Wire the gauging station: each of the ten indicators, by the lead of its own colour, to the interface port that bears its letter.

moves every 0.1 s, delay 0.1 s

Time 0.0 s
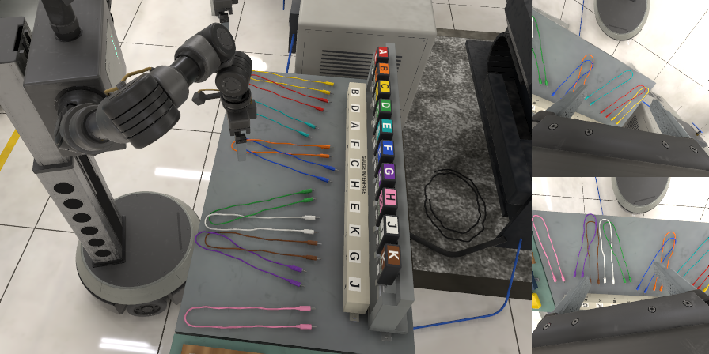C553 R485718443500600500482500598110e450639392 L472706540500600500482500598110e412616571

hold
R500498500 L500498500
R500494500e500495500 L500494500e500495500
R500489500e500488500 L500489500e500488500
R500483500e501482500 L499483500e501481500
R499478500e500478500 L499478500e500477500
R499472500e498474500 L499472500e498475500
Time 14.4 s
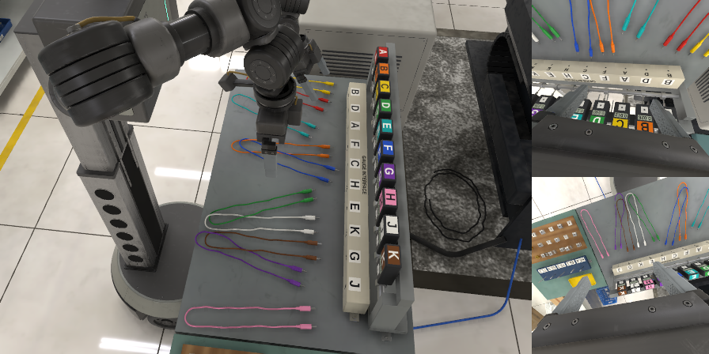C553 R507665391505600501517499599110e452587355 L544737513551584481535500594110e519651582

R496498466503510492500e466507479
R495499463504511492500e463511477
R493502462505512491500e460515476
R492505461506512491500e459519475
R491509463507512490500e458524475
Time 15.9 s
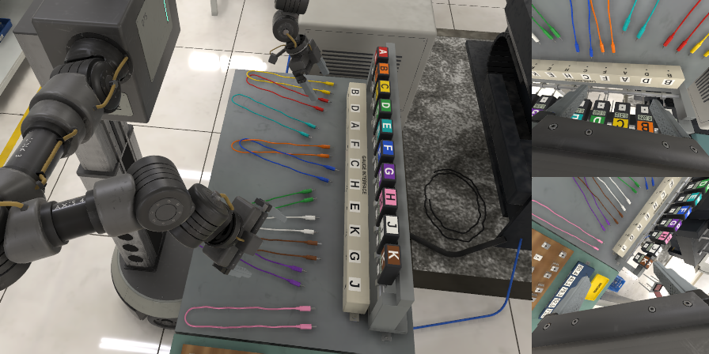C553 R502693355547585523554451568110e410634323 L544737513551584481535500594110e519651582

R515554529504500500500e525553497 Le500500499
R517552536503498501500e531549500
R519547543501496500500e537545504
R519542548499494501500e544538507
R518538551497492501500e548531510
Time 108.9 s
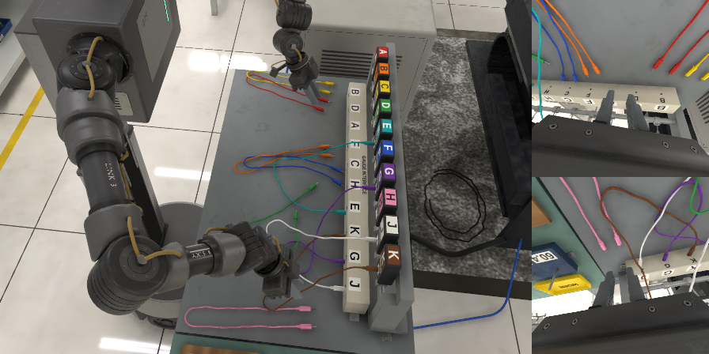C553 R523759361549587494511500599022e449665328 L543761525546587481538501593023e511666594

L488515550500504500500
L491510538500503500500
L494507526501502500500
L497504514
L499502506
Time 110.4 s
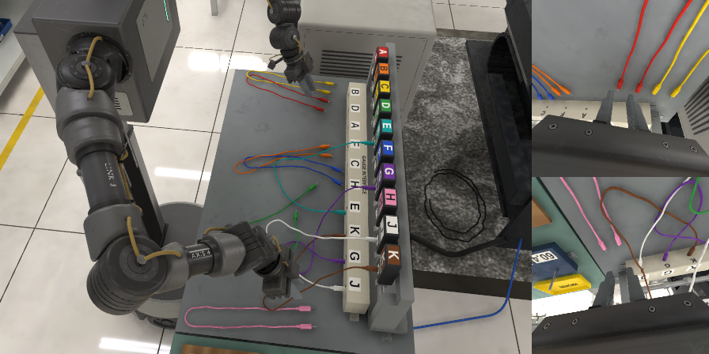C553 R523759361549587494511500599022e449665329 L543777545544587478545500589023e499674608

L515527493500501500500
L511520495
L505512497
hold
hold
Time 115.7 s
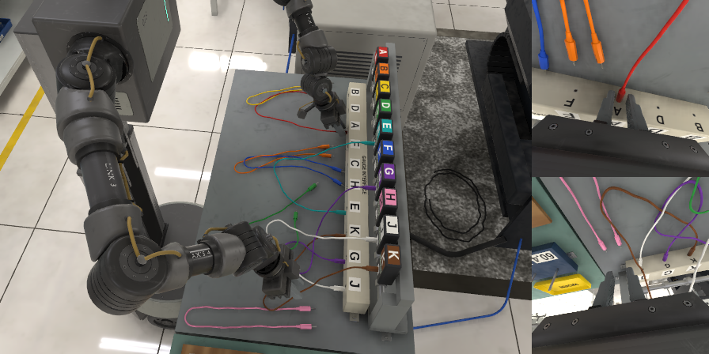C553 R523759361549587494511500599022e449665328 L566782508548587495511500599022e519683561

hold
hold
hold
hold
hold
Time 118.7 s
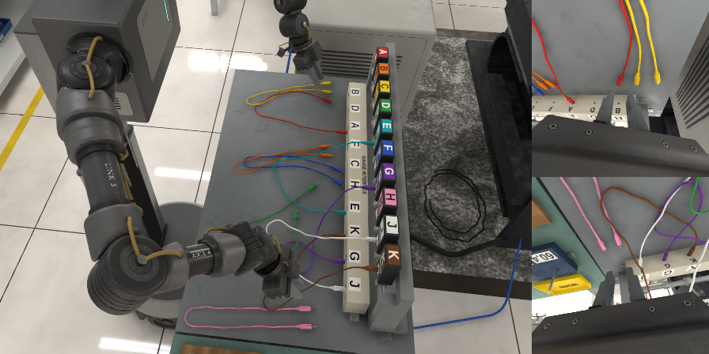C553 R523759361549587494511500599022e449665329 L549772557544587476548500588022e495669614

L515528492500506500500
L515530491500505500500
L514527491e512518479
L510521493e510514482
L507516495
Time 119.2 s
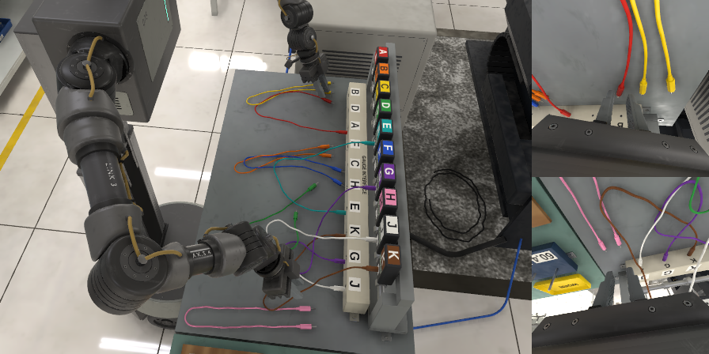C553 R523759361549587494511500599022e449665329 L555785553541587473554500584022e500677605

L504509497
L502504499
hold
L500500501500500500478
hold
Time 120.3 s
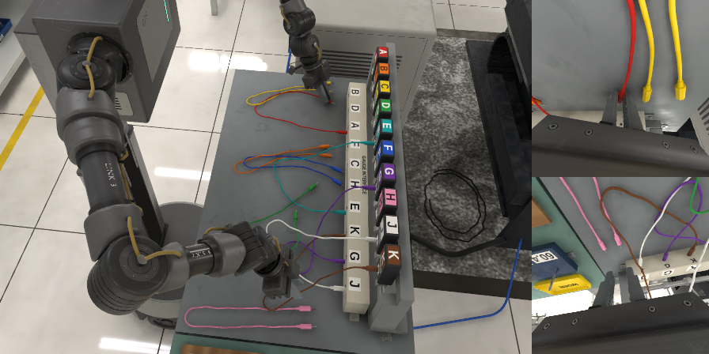C553 R523759361549587494511500599022e449665329 L557789552542587473554500584011e502680601

L485466509500499500500
L484457511500498500500
L492449506500492500500e491467521
L504448498500486500500e500467510
L516451490500481501500
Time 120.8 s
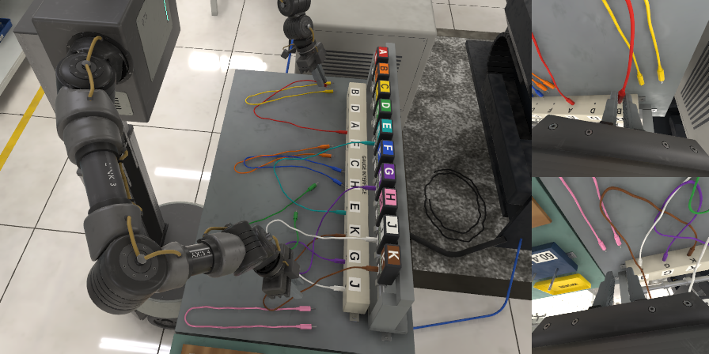C553 R522759362550587494511500599022e449665329 L552771555544587476549500587011e497670612

L523458485500479501500
L529461483500478501500
L532464483500479500500
L540473486500484500500e527485467
L544485489500490500500e525489465
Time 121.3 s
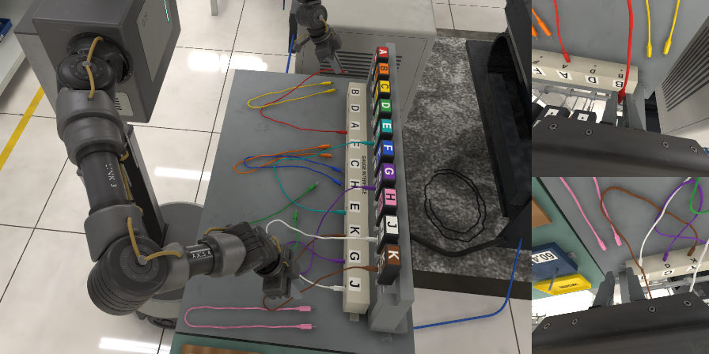C553 R523759361549587494511500599022e449665329 L564751549549587491517500598011e505659605

L540494493e518497472
L528498496
L515500499
L507499500
hold
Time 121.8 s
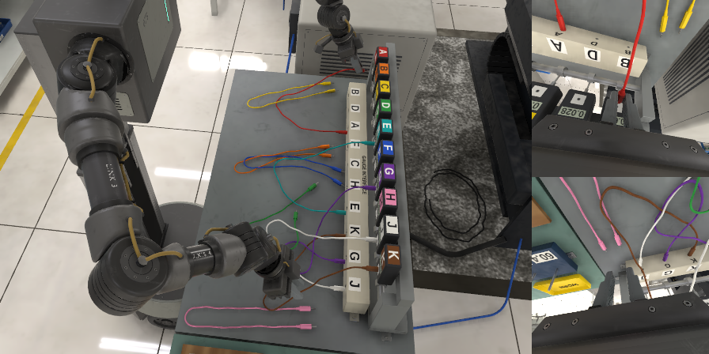C553 R523759361549587494511500599022e449665329 L579749546549587494511500599011e513657594

L501500500
hold
hold
hold
hold
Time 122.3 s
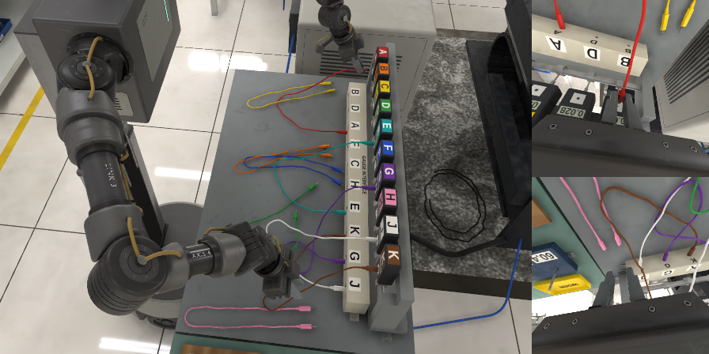C553 R523759361549587494511500599022e449665329 L579749546549587494511500599011e513657594

hold
hold
L505499499501499500500
L510499499
L515498498
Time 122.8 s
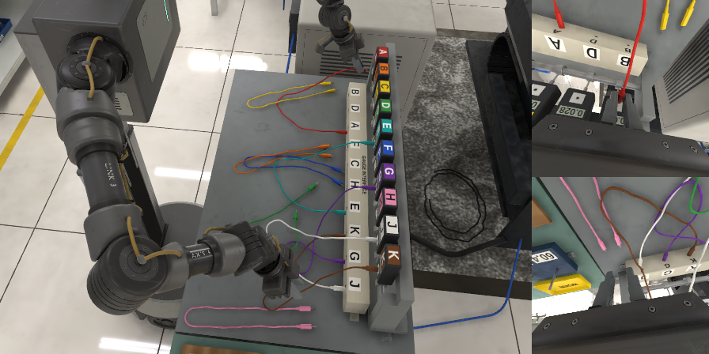C553 R523759361550587494511500599022e449665328 L580749546549587495511500599011e513657593

L516499498
L516499498
L516499498
L515499499
L514499499
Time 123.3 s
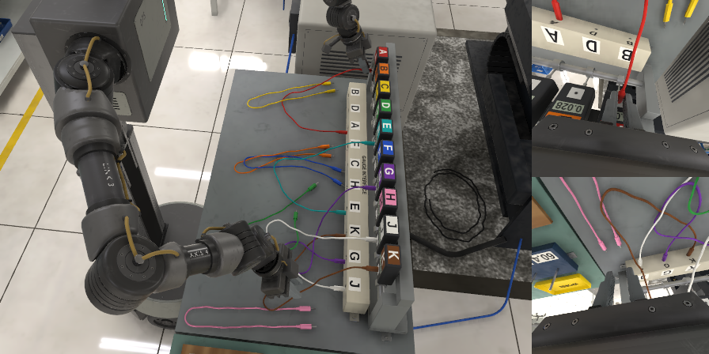C553 R522758362550587494511500599022e449665329 L584749546547588495511499599011e515658589

hold
L512499499
hold
L509498500
L504498500
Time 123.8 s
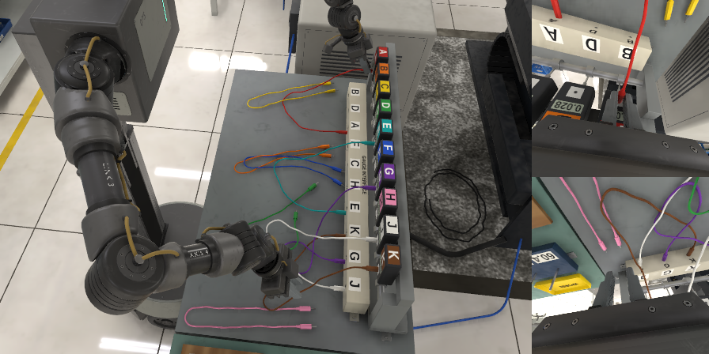C553 R522759362550587494511500599022e449665329 L585749545547588496511499599011e516658588

L500498500499499497511
L500498500e498495505
L500498500e499497502
hold
hold
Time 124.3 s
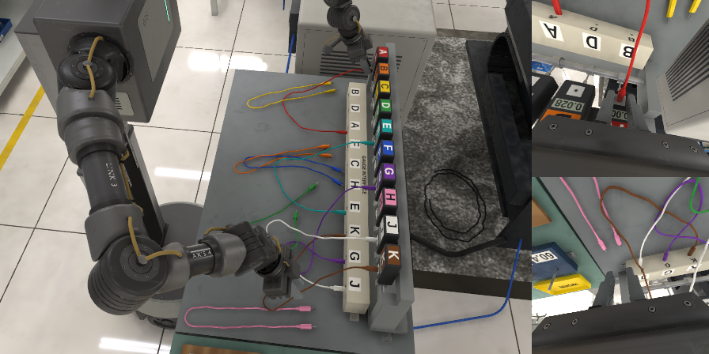C553 R523759361549587494511500599022e449665328 L585749545549587495510500599022e515657589

hold
hold
hold
hold
L494493500
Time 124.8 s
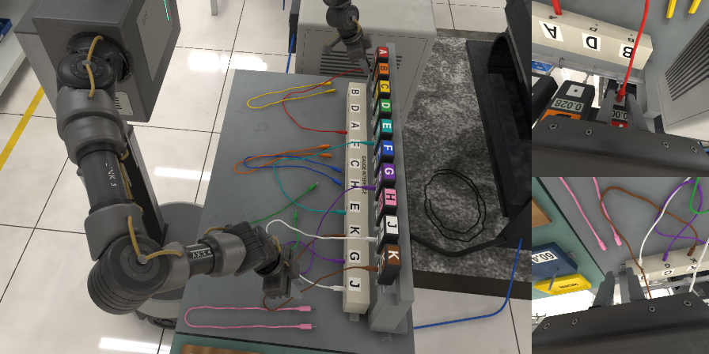C553 R523759361549587494511500599022e449665329 L585749546549587495510500599022e515657590

L488487501
L474486503
L461492504
L451500499500501500500e488495521
L449506491500502500500
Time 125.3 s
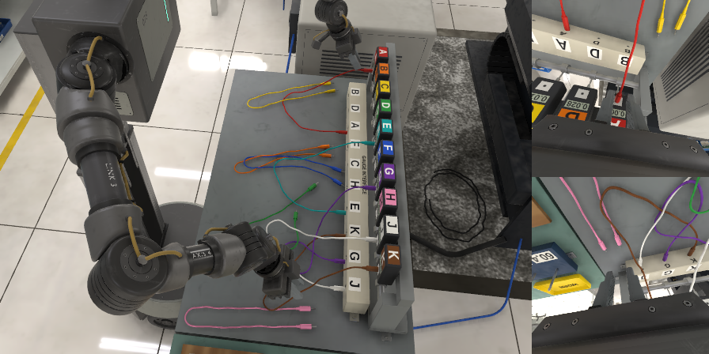C553 R523759361549587494511500599022e449665329 L574744546549587495510500599022e512655596

L455512476500503500500
L463515463500505501500
L470518453500506501500
L473518451500507500500e517514465
L474518450500506500500
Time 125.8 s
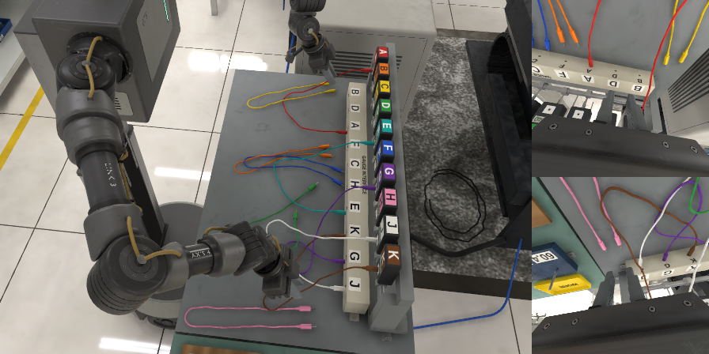C553 R523759361549587494511500599022e449665329 L555751532549587492517500599022e513658594

L474518452500506500500
L473518452500507500500
L474518452500507500500e511519457
L475517454500506500500e510517456
L478515458500505500500e507515457
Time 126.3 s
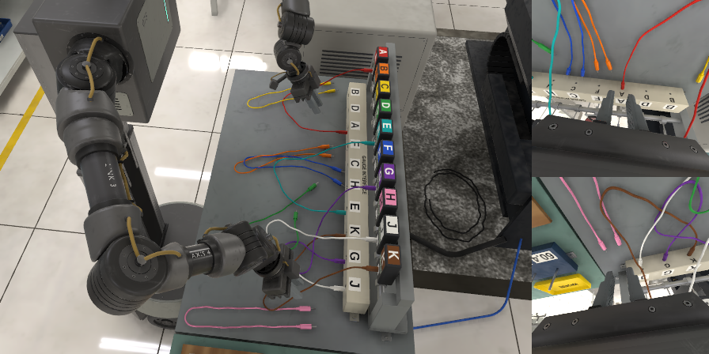C553 R523759362550587494511500599022e448665328 L543759508548587487528499596022e520667575

L483511468500504500500
L489507479500503500500
L494503490
L496502496
L498501499
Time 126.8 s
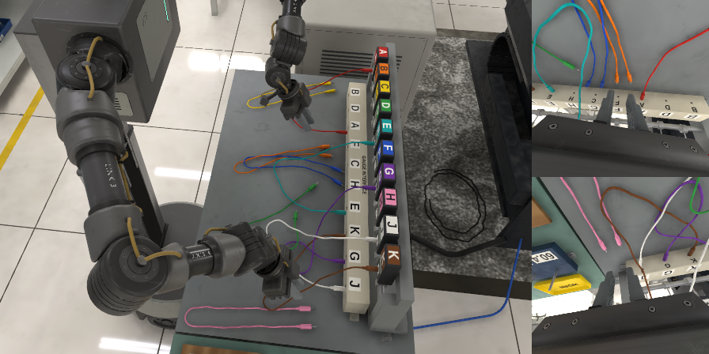C553 R523759361550587494511500599022e449665329 L537763496547587484533499595022e522672561

hold
hold
L504507500500495500500e498511499
L509515501500490500500e494524497
L514524502500484500500e489537494
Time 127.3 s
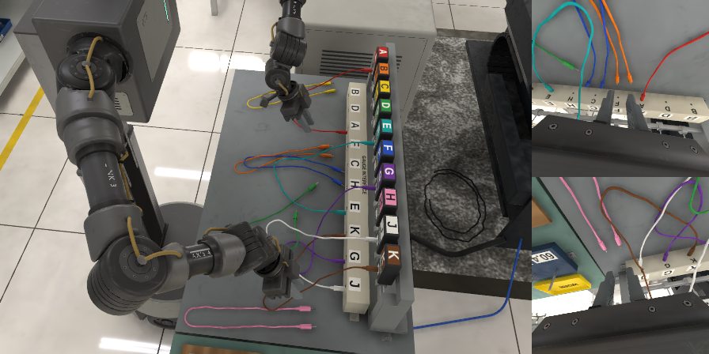C553 R523759361550587494511500599022e449665329 L537765496548587486529499596022e522673560

L516527503500480500500e486542492
L516529503500479500500e483545490
L516530503500479500500e481544489
L517531503500482499500e481540490
L518532503500485499500e482534492
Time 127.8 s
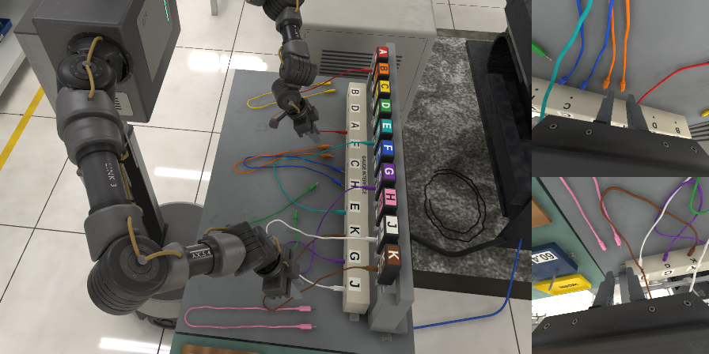C553 R523759361549587494511500599022e449665329 L545779497549587501498500600022e515693556

L516528504500491499500e485525496
L513521503
L508511501
L503505500
hold
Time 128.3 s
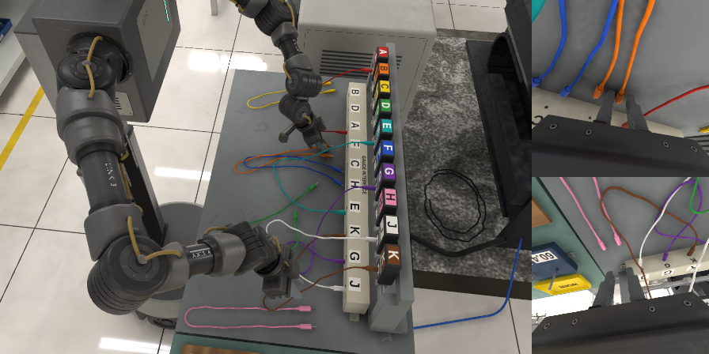C553 R523759361549587494511500599022e449665329 L551789498549587507487499599022e509703554

L500499500499500500478
L500499500
hold
hold
hold
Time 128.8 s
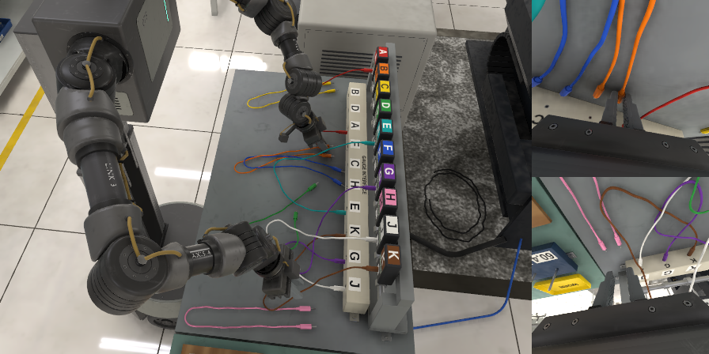C553 R523759361549587494511500599022e449665329 L551789498549587506487500599011e509703554

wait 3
L496493500500504500500
L491484499500508500500
L485472498501513500500
L480465498501517500500
L478461497500519500500e508481521
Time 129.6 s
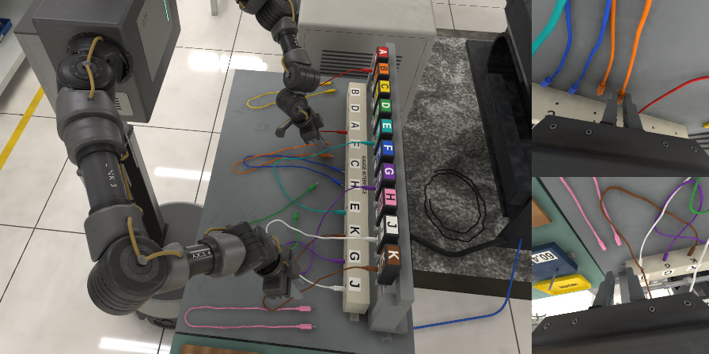C553 R523759361549587494511500599022e449665329 L548784498550587502496500600011e510701558

L477460498500520500500e509478520
L478459501500520501500
L480461508500518501500
L491470525
L501480543500502500500
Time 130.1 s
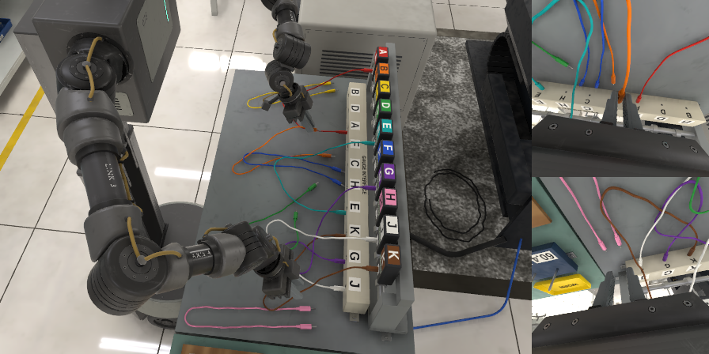C553 R523759361549587494511500599022e449665328 L537765498548587486527500596011e513691569

L509490555501495500500
L513493559500493500500e483484550
L514494559500492501500
L514495558500492501500
L516499556500492500500
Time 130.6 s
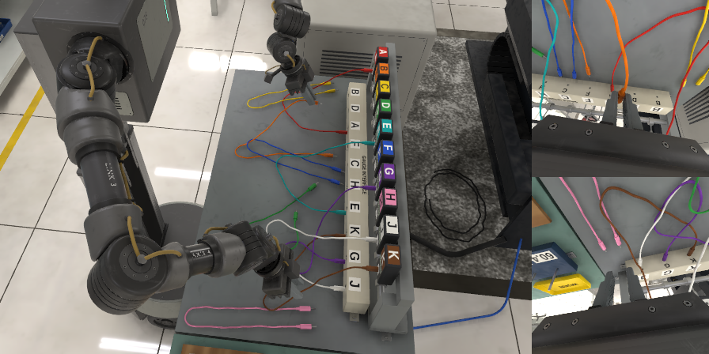C553 R523759362550587494511500599022e449665328 L541759522548587489523500597011e507684591

L518507551500493500500
L523522534500495500500e483504519
L527538516e493514500
L529548503e500521487
L529548500e502523483
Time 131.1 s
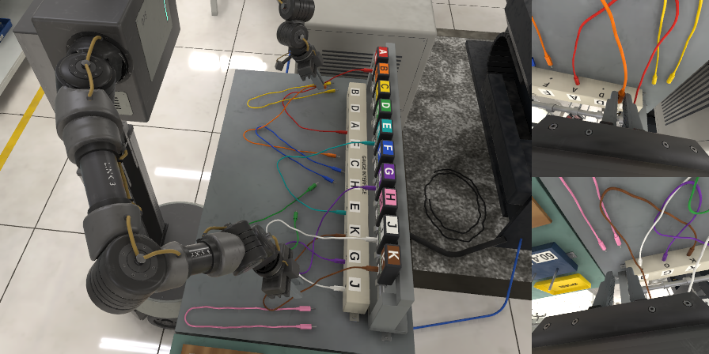C553 R522759362550587494511500599022e449665329 L550765542548587493514500599011e498684604

L527541507e501518486
L525530516500500499500e500511492
L521517517
L516509511
L511503504
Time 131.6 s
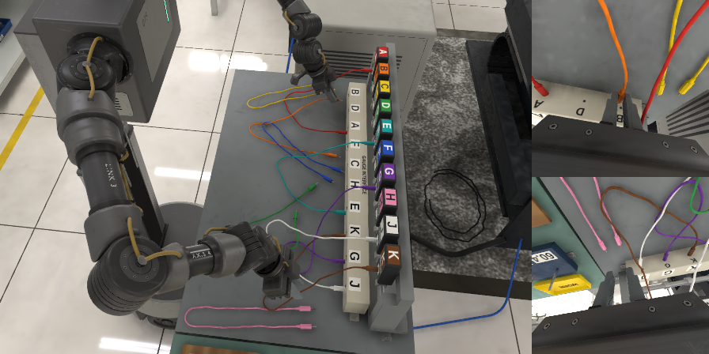C553 R523759361550587494511500599022e449665329 L563783546548587494513500599011e499691599

L507501501
hold
hold
hold
hold
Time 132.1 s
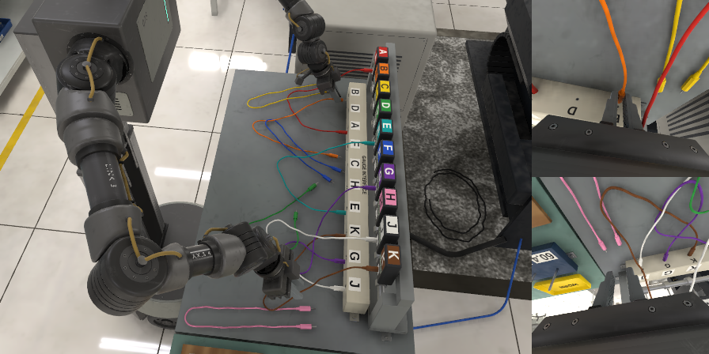C553 R523759361549587494511500599022e449665329 L566784547549587494514500599011e499691598

L500500500
L501499500
L502497500500499500500
L506495499500498500500
L511496499
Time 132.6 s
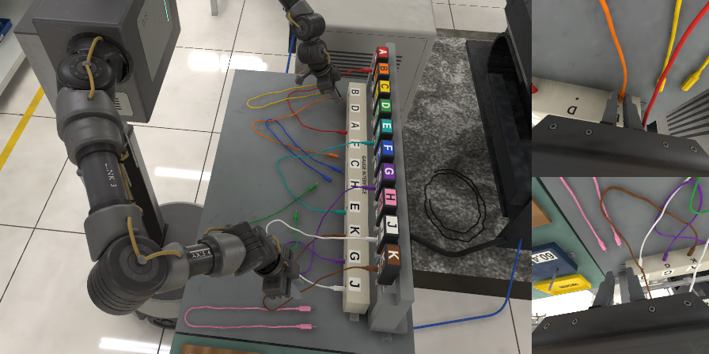C553 R523759361549587494511500599022e449665329 L566783548549587494513500599011e500691597

L517498498
L519499498
L518499498
hold
hold
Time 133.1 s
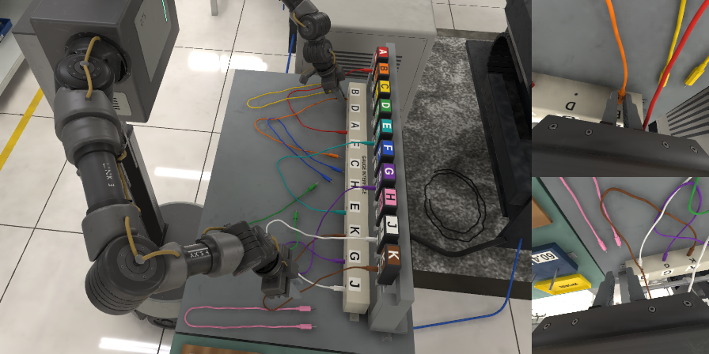C553 R522759362550587494511500599022e449665329 L569783547547588494513500599011e502691594

hold
R502501500 L506499499
L501499501499499497511
L500499500
L500499500500500498500
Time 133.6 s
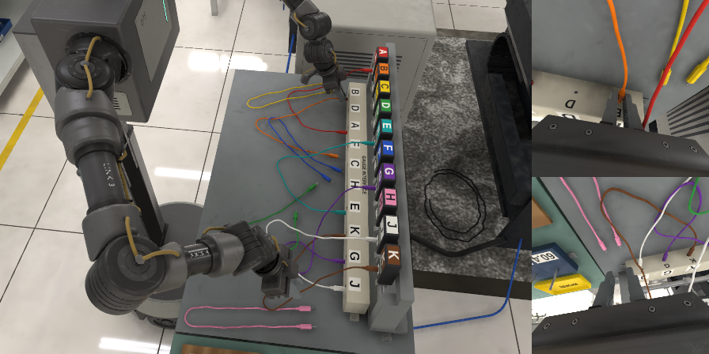C553 R522759361550587494511500599022e448665328 L570782547547588495512500599011e502691594

hold
hold
hold
hold
hold
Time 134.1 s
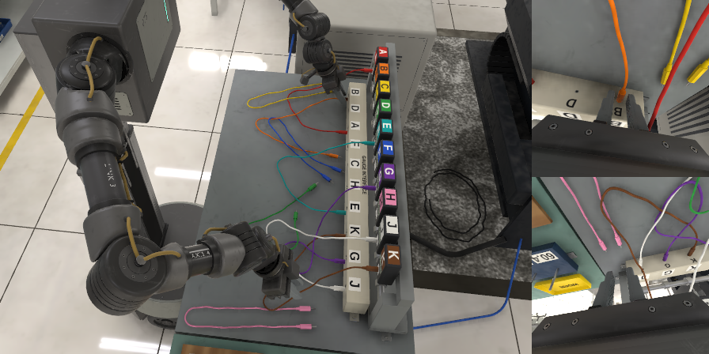C553 R522759361550587494511500599022e448665328 L570782547549587494512500599022e501691595

hold
R500500500
L497496500
L493488501e499491508
L487476502e497485516
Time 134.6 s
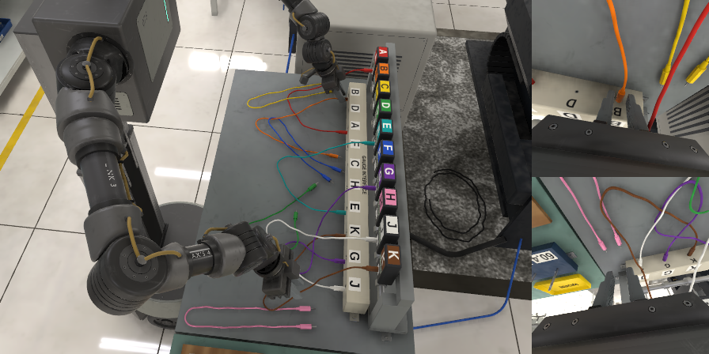C553 R523759361549587494511500599022e449665328 L569781547549587495512500599022e501691595

L480464503e494480522
L475456503e492477525
L473451503e493475523
L472455495e497479516
L473462483500501500500e505484503
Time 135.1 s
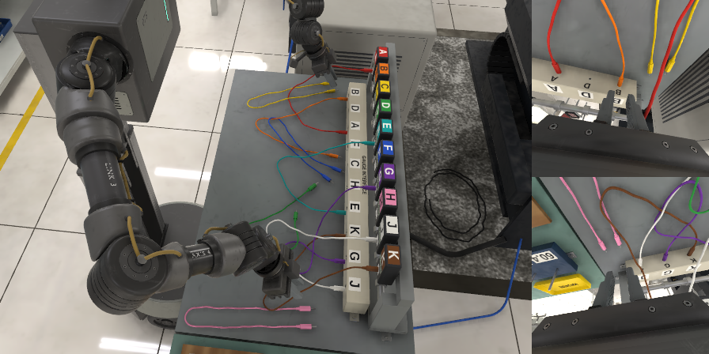C553 R523759361550587494511500599022e449665329 L559763548549587494512500599022e498682605

L476476465500503500500
L481491451500504501500
L484503442500504501500
L486507439500504500500
L486508439500504500500e525513447
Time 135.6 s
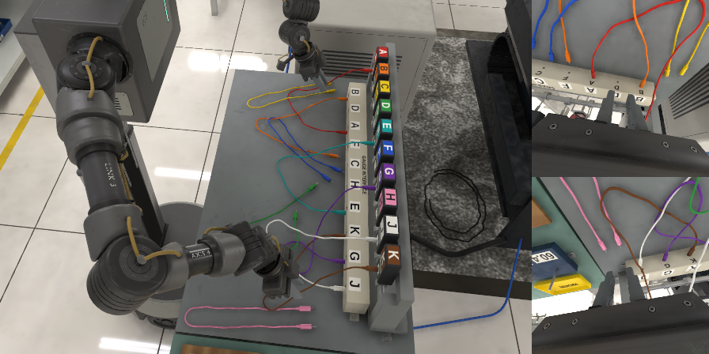C553 R523759361549587494511500599022e448665328 L549756529549587492517500599022e505680598

L485507439500504500500e523511444
L486506442500504500500e519510444
L486506443500504500500e515510445
L489505453500503500500
L492504465500502500500
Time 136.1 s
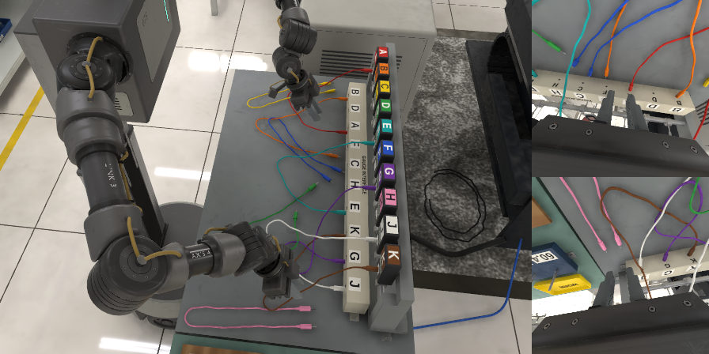C553 R523759361549587494511500599022e449665329 L543759501548587489523500597022e515686572

L495502480
L497501490500501500500
hold
L499500499
hold
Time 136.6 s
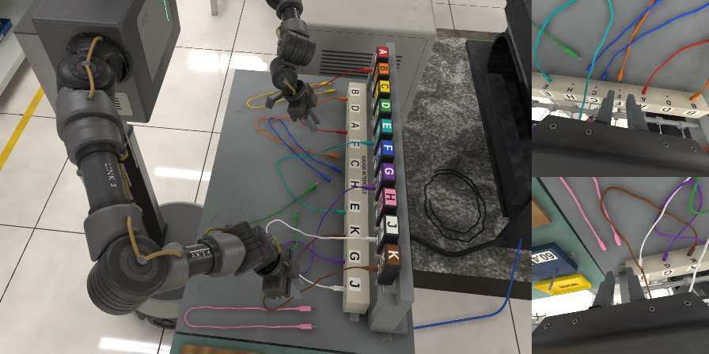C553 R523759361550587494511500599022e449665329 L541760493548587488525500597022e516688562

hold
L500500500
hold
hold
L504508500
L509516498
